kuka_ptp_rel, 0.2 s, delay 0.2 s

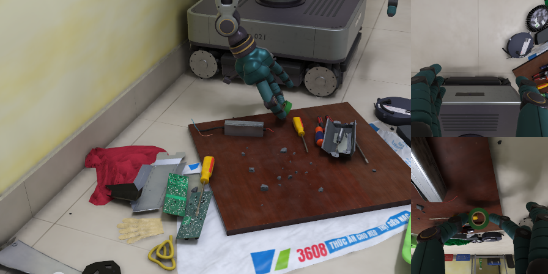R joints 96 111 3 50 65 30 91, 158 -518 80, 49 15 -86, -28 96 1, 56, tips 0 -46 232, 37 135 227, 0 38 234, -37 135 227. L joints -8 96 0 96 67 -22 33, 449 -46 338, 0 0 -100, 0 -100 0, 202, tips 0 120 232, 37 -117 234, 0 -117 234, -37 -117 234. Torso joints 23. Camera 573 -2116 963, -34 78 -52, 92 38 -3

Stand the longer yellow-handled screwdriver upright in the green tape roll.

R: PTP_REL {A1 -0.06, A2 0.03, A3 -0.20, A4 -0.20, A5 -0.23, A6 0.28, A7 0.16}
R: GRIP(41.5)
